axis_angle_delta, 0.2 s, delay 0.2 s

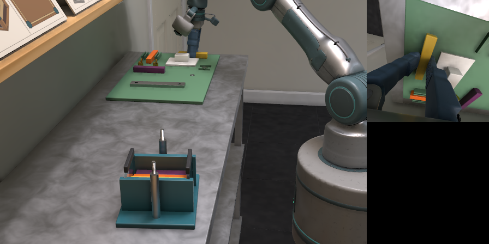R 677 -353 27, 11 3 -99, -23 97 1, 19. Base. Camera -118 1296 574, 41 -81 -41, -90 -44 -2

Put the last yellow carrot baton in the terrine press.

position: 0.0 0.0 0.2; rotation: 0.12 0.13 -0.98 0.5; gripper: 1.0
